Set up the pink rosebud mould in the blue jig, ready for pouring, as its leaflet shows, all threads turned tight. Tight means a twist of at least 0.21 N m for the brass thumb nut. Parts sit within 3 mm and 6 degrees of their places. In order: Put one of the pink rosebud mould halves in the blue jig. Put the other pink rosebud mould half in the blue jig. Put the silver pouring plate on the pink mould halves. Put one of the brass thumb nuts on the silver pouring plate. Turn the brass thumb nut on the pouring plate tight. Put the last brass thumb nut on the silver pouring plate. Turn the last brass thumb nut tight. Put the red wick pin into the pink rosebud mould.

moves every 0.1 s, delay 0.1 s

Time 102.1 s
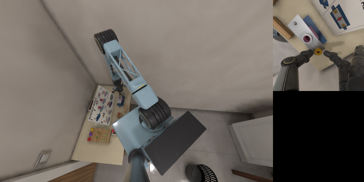C559 R445764402500600500425500566032t500472676i530620661m500527678r470618663e454581387

R500499500500456500500i500503497r500503497
R501499501500455501500i500503497
R500500500500455501500i500506494r500505496
R500500499500455500500
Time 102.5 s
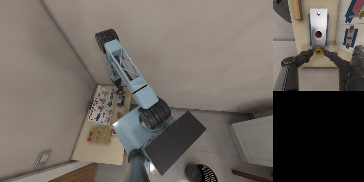C559 R446764402500600500400500505032t500472676i530618663m500527678r470615665e455581388

R500500499500455500500
R500500500500455500500r500505496
R500500501499456500500r500505496
R500500500499456501500
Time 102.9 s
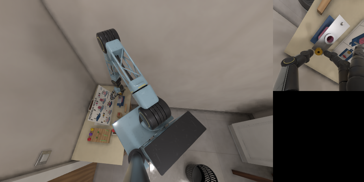C559 R446764402501600500419501442032t500472676i530619662m500527678r470622660e456581389

R500500500500455501500
R500500500500455501500
R499500499500455501500r500502498e503500502
R500500500500455500500
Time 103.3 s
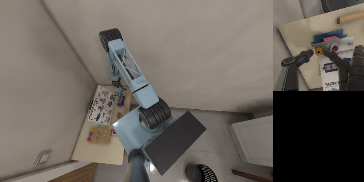C559 R446764402500600499472500404032t500472676i530619662m500527678r470623659e460581391

R500500500500455500500
R500499500500455501500
R501500500500456501500r500503497
R500502500500464501500
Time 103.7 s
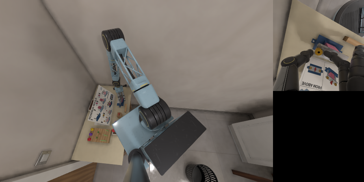C559 R446764402500600500538500407032t500472676i530619662m500527678r470623659e463581393

R500504499500474500500
R500503500500485500500
R500501500500493500500
hold
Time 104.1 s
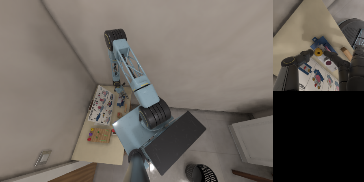C559 R446765401501600500567499426032t500472676i530619662m500527678r470622659e466583395

R500500500500500500500
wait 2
R500499500500501501500t500501500m500499500r500502498
Rt500505500m500495500
R499499499500502501500
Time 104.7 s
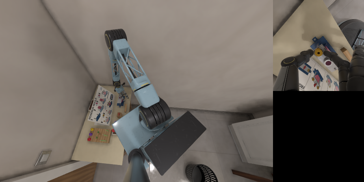C559 R446765401500600500567500426032t500472676i530619662m500527678r470622659e466583395

R499500499500502500500t500505500m500495500r500503497
R500500500500503500500t500505500m500495500
R500500500500506500500t500501499m500498499
R500500500500512500500t500503499i500504497m500493498r500502498
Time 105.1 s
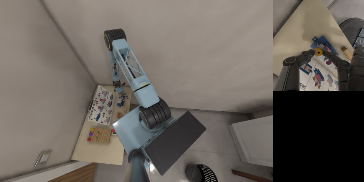C559 R446765401500600500565500424023t500476676i530619662m500523678r470621660e465582395

R500500500500518500500t500506498i500499500m500489496r500498502
R500500500500529499500t500507498i500495504m500488496r500494505
R500500500500538499500t500508498i500492506m500488496r500492506
R500500500500542500500i500492506r500492506
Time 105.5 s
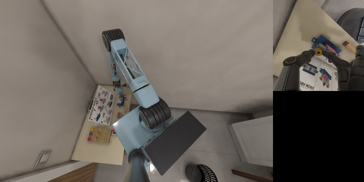C559 R445765401500600500542500409021t500477676i530618663m500522678r470619662e463582393

R501500500500543500500i500492506r500493505
R500500500500543499500i500492505r500494504
R500500500500542499500i500493504r500495503
R500500500500542500500i500497502
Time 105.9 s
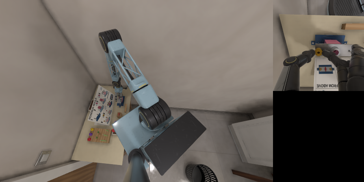C559 R445765401500600500480500402021t500477676i530609670m500521678r470610669e458582391

R500500500499542500500i500496502r500496502
R500500500499542500500i500495502r500496502
R500500500500542500500i500497501r500495503
R500500499500543499500i500496502r500495502
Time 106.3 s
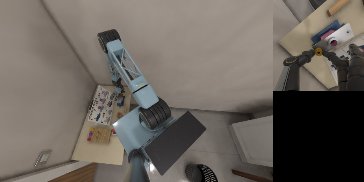C559 R445765401499600500426499432021t500477676i530602673m500521678r470604672e457582390

R500500499500543499500i500495502r500496502
R500500500499542500500
R500500500500542500500t500508497i500496502r500496502
R500500500500542500500
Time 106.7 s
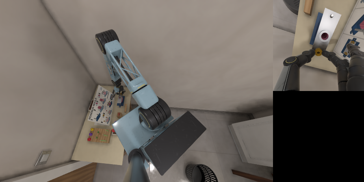C559 R446765401500600500401500489021t500477676i530597675m500521678r470599675e455582389

R500500499500542500500
R500500499500543500500
R500500500500543500500
R499500500500542500500
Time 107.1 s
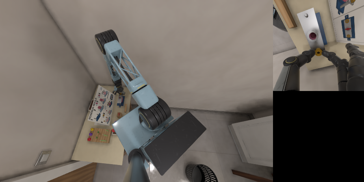C559 R446765401500600500413500550021t500477676i530595676m500521678r470596676e454582388

R499500500500542500500
R500500500500542500500
R500500500500542500500
R499500500500542500500
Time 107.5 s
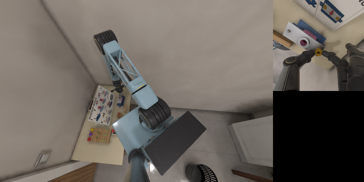C559 R446765401500600500459500591021t500477676i530595676m500521678r470596676e453582387

R499500500500543500500
R499499500500543500500
R499499500500542500500
R499500500500542500500
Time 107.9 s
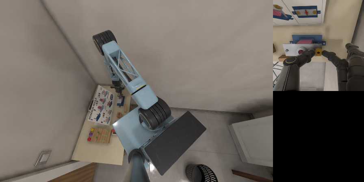C559 R446765401500600500521500598021t500477676i530595676m500521678r470596676e451582386

R499500500500542500500
R499500500500542500500
R499500500500542500500
R500499500500543499500e482501486
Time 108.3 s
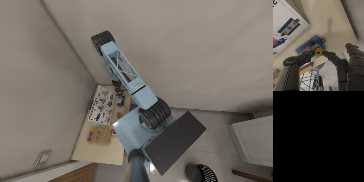C559 R446765401500600500575500567021t500477676i530595676m500521678r470596676e449582384

R500499501500543499500e477502482
R499500501500542500500
R500500501500542500500
R500500501500542500500
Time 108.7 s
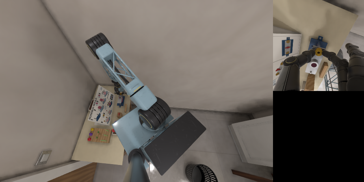C559 R446765401500600500600500509021t500478675i530595676m500522678r470596676e443583380

R500500500500542499500e478505480
R500500500500542499500
R500500500500541499500
R501500500500534499500
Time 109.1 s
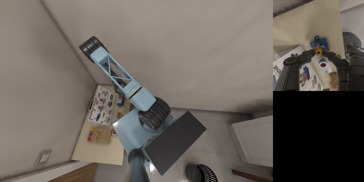C559 R445765401499600500586500449021t500478675i530595676m500522678r470596676e435585373

R501500501500525499500
R501500500500513500500
hold
R501500500500500500500
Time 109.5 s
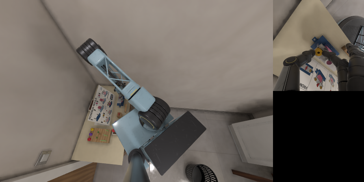C559 R445765401500600500561500421021t500477675i530595676m500521678r470596676e432586370

hold
hold
R501497500500499500500t500505498m500491497r500499500
R500495500t500502499m500497499
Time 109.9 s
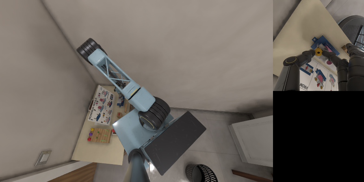C559 R445765401500600500561500421021t500477675i530595676m500521678r470596676e433586370

R500496500500498500500t500499500m500501500r500501500
R500498500500497500500r500501500
R500500500500496500500m500502500
R500500500500494500500t500498500m500502500
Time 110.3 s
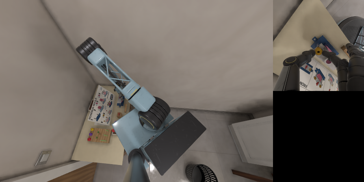C559 R445764401500600500563500423021t500477675i530595676m500522678r470596676e433584370

R501500500500489500500t500496500m500504500
R501500500500482500500t500495500i500508496r500508496e502499502
R500500500500471500500i500517491r500516491
R499500499500462500500i500518489r500517490
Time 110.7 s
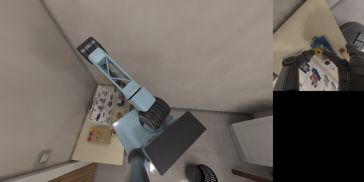C559 R445764401500600500575500434028t500474675i530596676m500525678r470597676e433584371

R500500500500457501500i500515490r500515490
R501499500500455501500i500510492r500512491e518495516
R501499500500454501500i500511491r500511491
R499499499500454500500i500508493
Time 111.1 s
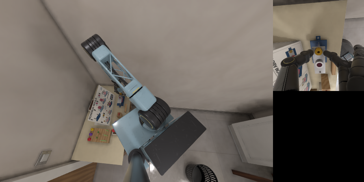C559 R446764401500600500599500488031t500472675i530616664m500526678r470616664e439582376

R500500500500455500500r500505496
R500500500500455501500i500503498
R501500501500455501500r500501499
R501500501500455501500
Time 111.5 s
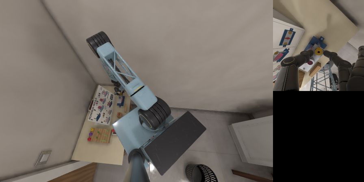C559 R446764401500600500585500553031t500472675i530624657m500526678r470625657e447581382

R499500499500455500500
R500500500500455500500r500503498
R500500500500455500500
R501500500500455501500r500502498
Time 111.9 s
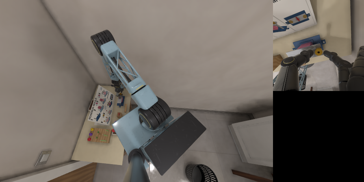C559 R445764401500600500533500594031t500472675i530625657m500526678r470623659e450581385

R501500500499455501500
R500499500500456500500
R500499500500456500500
R500500499500455500500
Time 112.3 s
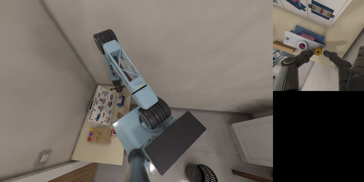C559 R445764401500600500468500595031t500472675i530625657m500526678r470625656e453581386

R501500501500455500500
R500500501500455500500
R500500500500455501500
R500500500500455501500
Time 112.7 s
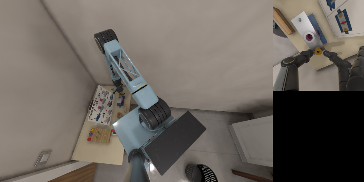C559 R445764401500600500416500554031t500472675i530625657m500526678r470625657e454581387

R500500500500456500500
R499500500500456500500
R499500499500455500500
R501500500500455501500
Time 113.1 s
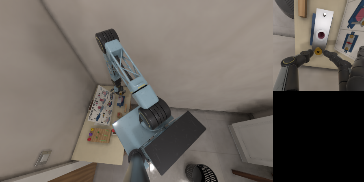C559 R445764401500600500400500490031t500472675i530625657m500526678r470625657e456581388

R501500500500455501500
R500500500500456500500
R499500500501456500500
R500499500501455501500
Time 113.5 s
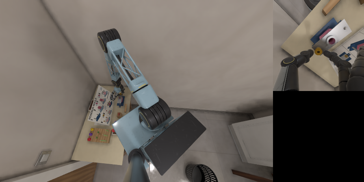C559 R445764401500600500428500430031t500472675i530625657m500526678r470625657e458581390

R500499500500455501500
R501500500500455500500
R500500500500455500500
R499500499500455501500e506501504
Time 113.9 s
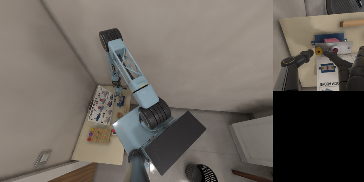C559 R445764401500600500487500401031t500472675i530625657m500526678r470625657e460581391

R500500500500456501500
R501500500500457500500
R500502500500463500500
R500503500500473501500
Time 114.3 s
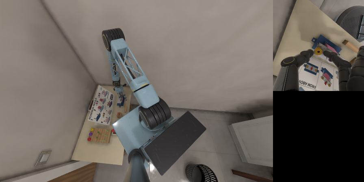C559 R446764401500600500551500414031t500472675i530625657m500526678r470625657e464581394

R500503500500484501500
R500501500501493500500
hold
R499500500500500500500
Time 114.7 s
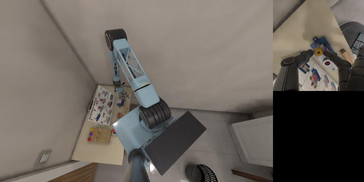C559 R446765401500600500573500431031t500472675i530625657m500526678r470625657e465583395

hold
hold
R500500499500501500500m500499500
R499500498500502500500t500504500m500495500
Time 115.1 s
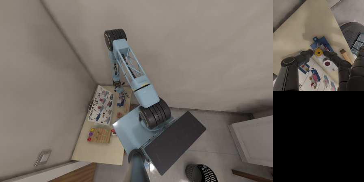C559 R445765401500600500573500432031t500472675i530625657m500526678r470625657e465583395

R500500499500502500500
R500500500500502500500m500495500
R500500500500503500500t500504500m500495500
R500500500500506500500t500499501m500499500
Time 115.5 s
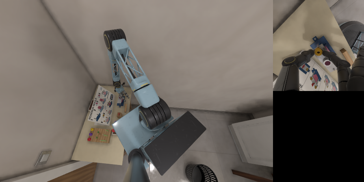C559 R445765401500600500571500430024t500475675i530625657m500522678r470625657e465583395

R500500500500512500500t500502499i500499501m500495498r500498502
R500500500500518500500t500505498i500496504m500491496r500493506
R500500500500528500500t500507497i500492507m500488495
R500500501500538499500t500506498i500491507m500489496r500493506
